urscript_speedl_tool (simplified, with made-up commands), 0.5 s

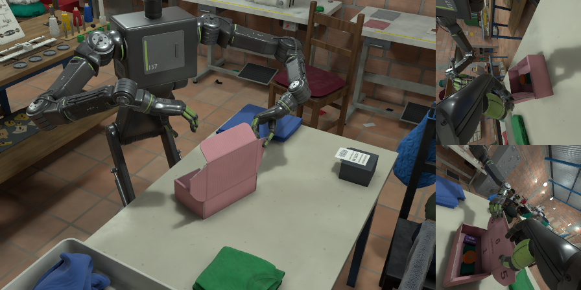R -93 767 1276, 37 93 0, 90 -36 24, 41, tips 14 19 124, 21 75 125, 3 75 126, -12 76 122, -28 78 109. L 166 878 1376, -15 71 -68, 98 -1 -22, 0, tips 13 -37 123, 19 -49 124, 6 -52 124, -12 -59 121, -28 -60 109. Base. Camera 1059, 1 54 84, 100 -2 0

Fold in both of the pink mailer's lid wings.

right: speedl(in_tool([-0.024, -0.050, 0.006, 0.08, -0.04, -0.68]), a=5)
right: rq_move(145)
right: set_thumb([0.000, 0.000, 0.000])
right: set_index([0.000, 0.000, 0.000])
right: set_middle([0.000, 0.000, 0.000])
right: set_ring([0.000, 0.000, 0.000])
right: set_little([0.000, 0.000, 0.000])
left: speedl(in_tool([0.000, 0.000, 0.000, 0.00, 0.00, 0.00]), a=5)
left: rq_move(255)
left: set_thumb([0.002, 0.002, 0.000])
left: set_index([-0.001, 0.002, -0.001])
left: set_middle([0.000, 0.000, 0.000])
left: set_ring([0.000, 0.005, 0.000])
left: set_little([0.000, 0.000, 0.000])
set_base([0.000, 0.000, 0.000])
